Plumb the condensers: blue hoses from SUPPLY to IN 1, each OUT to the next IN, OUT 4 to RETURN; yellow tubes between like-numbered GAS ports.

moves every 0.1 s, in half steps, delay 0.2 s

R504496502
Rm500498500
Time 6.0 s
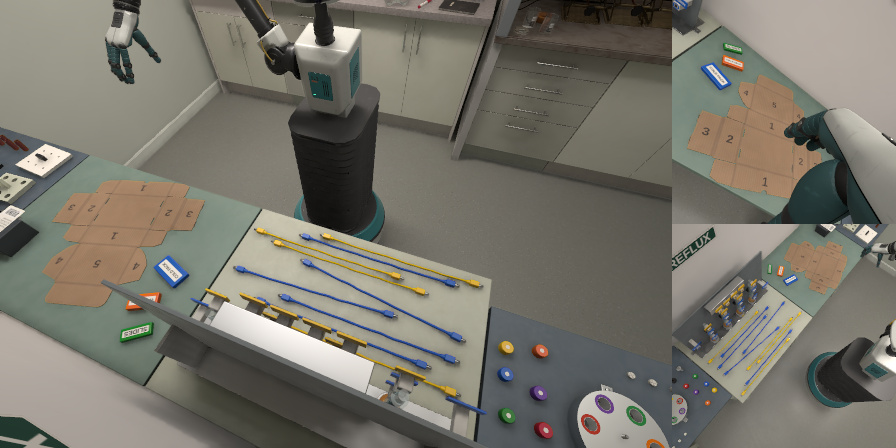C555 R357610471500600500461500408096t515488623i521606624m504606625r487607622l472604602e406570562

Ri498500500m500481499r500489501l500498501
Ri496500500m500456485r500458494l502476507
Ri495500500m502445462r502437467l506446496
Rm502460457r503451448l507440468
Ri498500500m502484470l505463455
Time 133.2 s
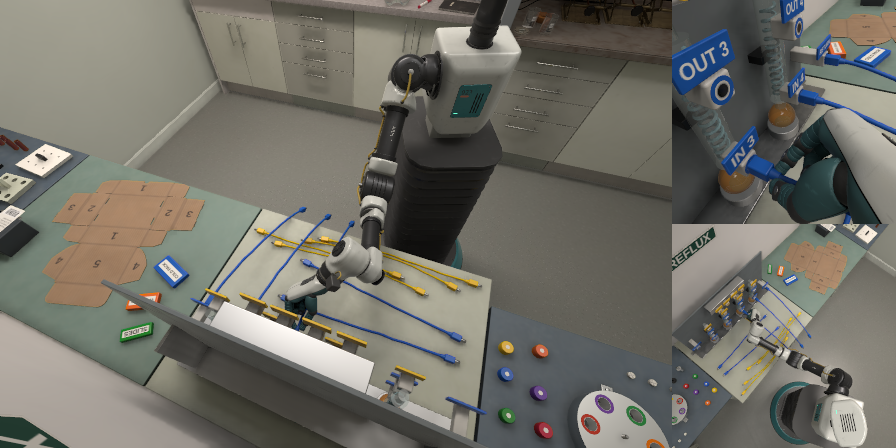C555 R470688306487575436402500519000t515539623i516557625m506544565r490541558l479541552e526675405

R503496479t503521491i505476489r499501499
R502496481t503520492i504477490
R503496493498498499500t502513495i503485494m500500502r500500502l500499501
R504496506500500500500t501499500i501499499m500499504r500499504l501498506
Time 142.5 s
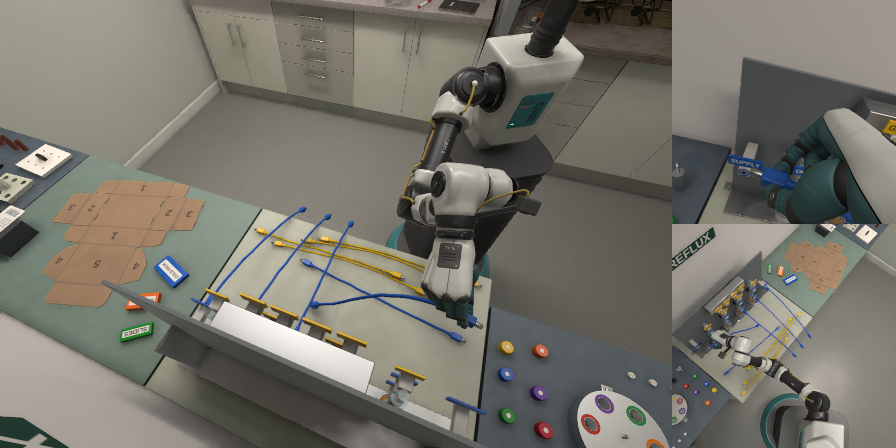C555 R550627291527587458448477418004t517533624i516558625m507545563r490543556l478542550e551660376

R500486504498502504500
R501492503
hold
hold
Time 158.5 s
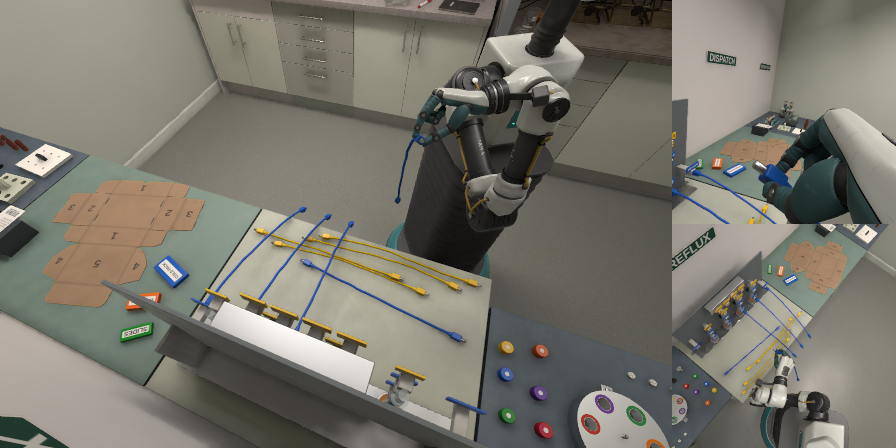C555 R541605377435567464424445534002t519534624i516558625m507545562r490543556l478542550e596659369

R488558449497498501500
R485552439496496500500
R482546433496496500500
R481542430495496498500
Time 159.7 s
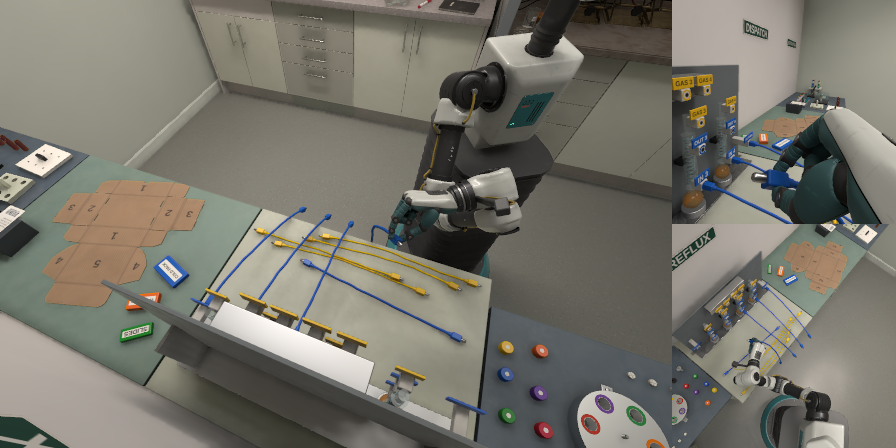C555 R527638335443568454418454534002t510534623i517557625m507545562r490543556l478542550e569683391

R464546443496498485500t510531486
R465552445495500482500
R466554448495500482500
R465558452495500482500
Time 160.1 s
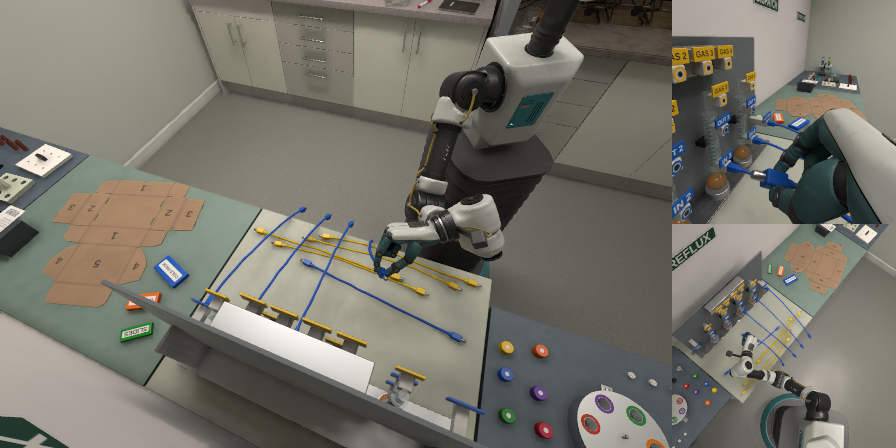C555 R519648322451572451413464535003t513533624i517557625m507545562r490543556l478542550e562681391

R465560456495500481500
R467566461498502479500
R470566465497502481500
R470570465497500481500t507533485i506470484
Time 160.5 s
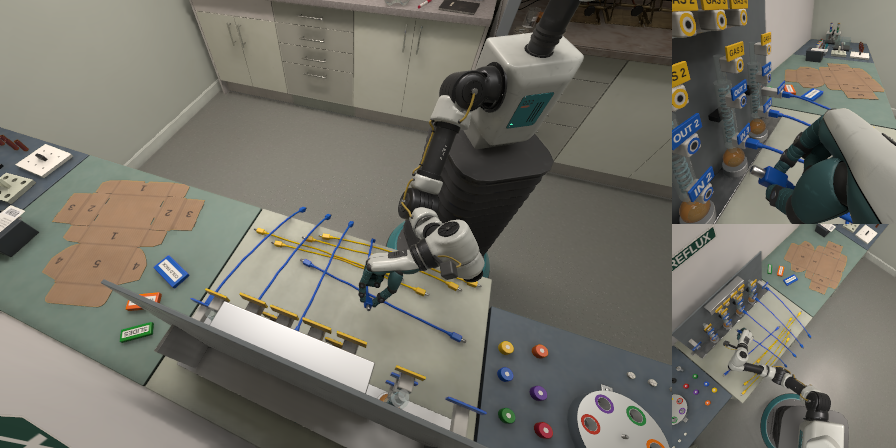C555 R512662311461577449409478536003t515533624i517557625m507545562r490543556l478542550e557679391

R470568465497500481500
R471562467497502481500
R474556471497502483500
R482540481497500488500t502532485
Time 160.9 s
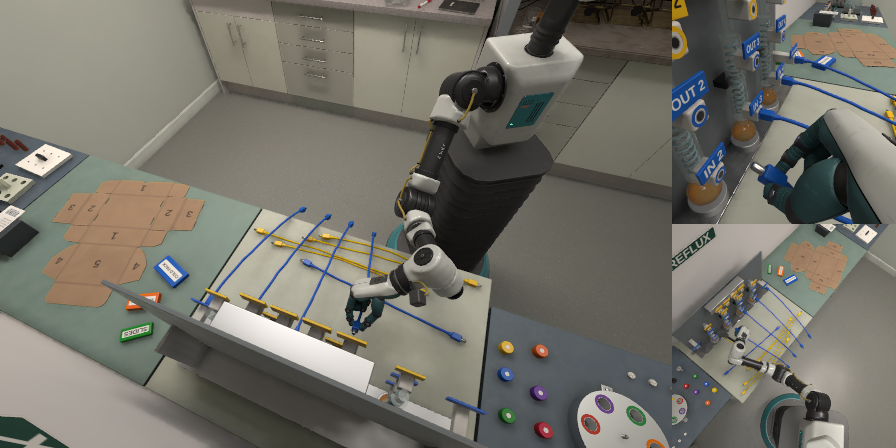C555 R505678303472581449408492537003t519533624i516557625m507545562r490543556l478542550e554677390

R491522491
R497504497499500497500
hold
hold
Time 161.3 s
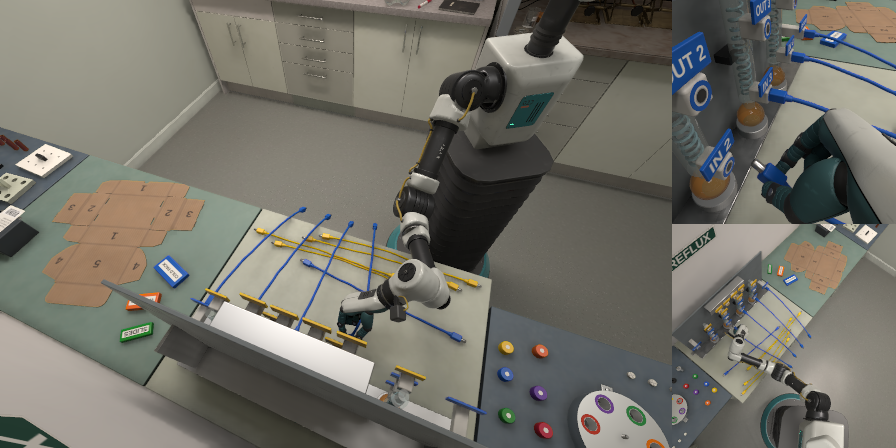C555 R501687299478582448407499538003t520533624i516557625m507545562r490543556l478542550e552675389

hold
R501496503t500532485
hold
R500502500499498502500
R498514495500494500500
R497526492500492500500
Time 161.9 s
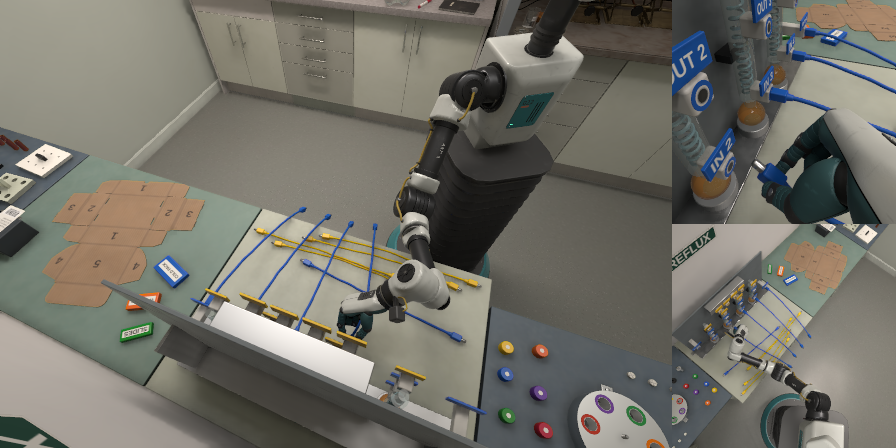C555 R501687299479582447407500538003t520533624i516557625m507545562r490543556l478542550e552675389

R494530489500492500500
R495528487500492500500t499531485i507469483
R496524485500492500500
R496516485500494500500
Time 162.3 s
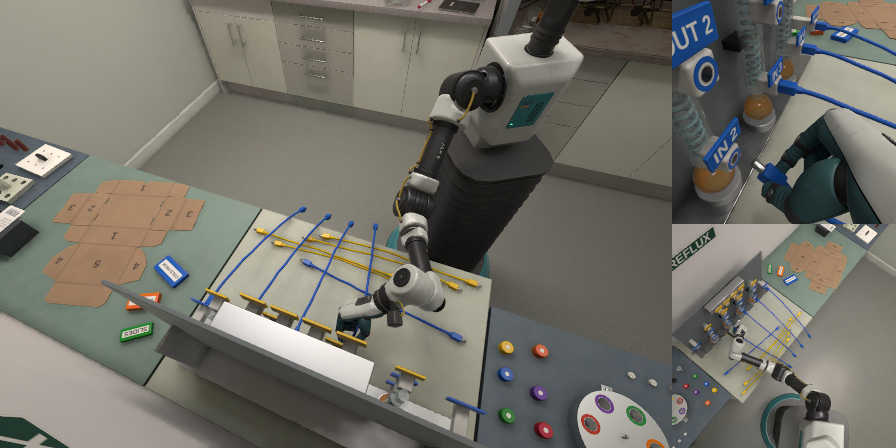C555 R500692296481582447406500533003t520533624i516557625m507545562r490543556l478542550e552675389

R493506482
R495494482
R498486490
R501480498t498531485
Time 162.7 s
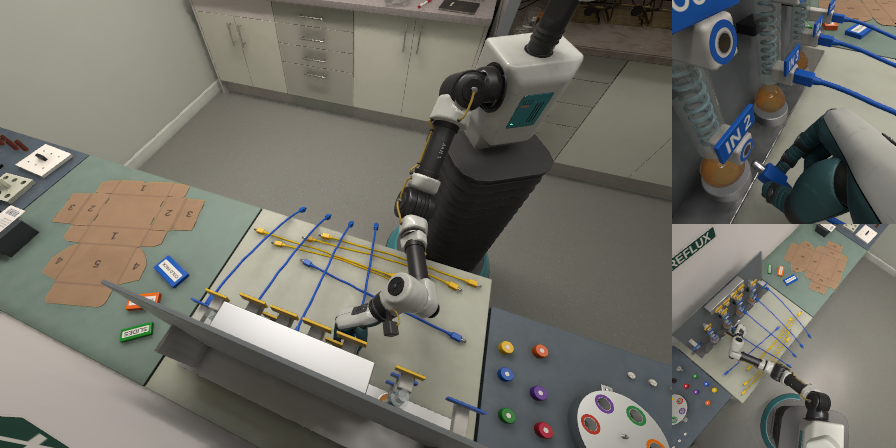C555 R499697292483583446404500529002t520534624i516557625m507545562r490543556l478542550e553674387

R502476505
R502474505
R502476505
R502476505
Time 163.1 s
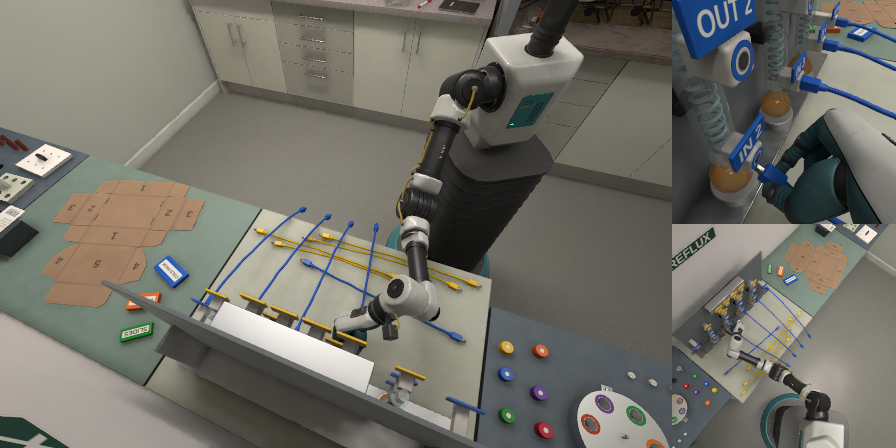C555 R498694291484583446404500529003t519534624i516558625m507545562r490543556l478542550e553672385

R505480509
R507488514
R509496519
R509498524
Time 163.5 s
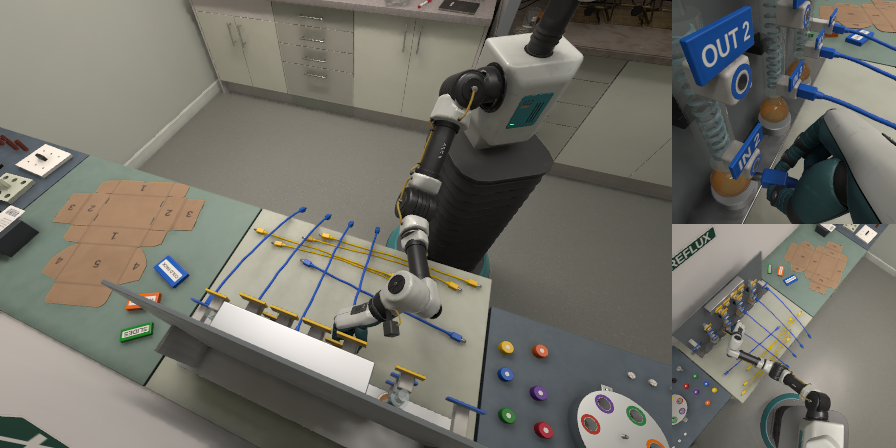C555 R499691292483583446404500529003t513533624i516557625m507545562r490543556l478542550e553672386

R508492521t507532486
R506484516
R505480509
R503482503t508532485
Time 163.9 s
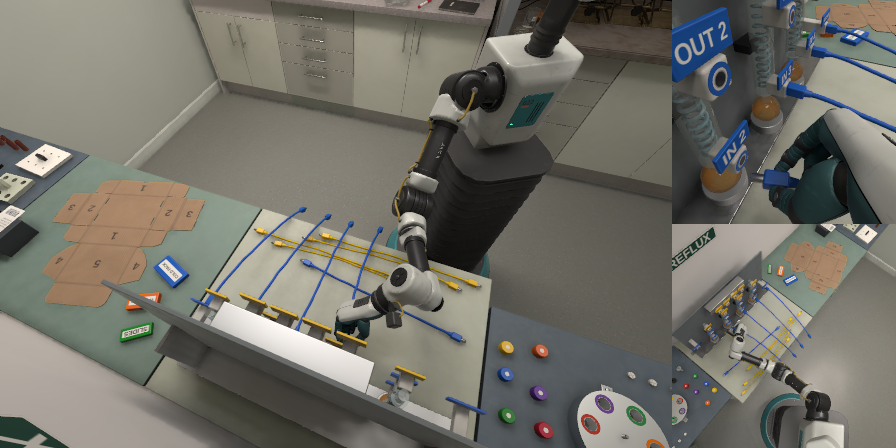C555 R500690296483582446404500529003t512533623i516557625m507545562r490543556l478542550e551675389

hold
hold
hold
hold
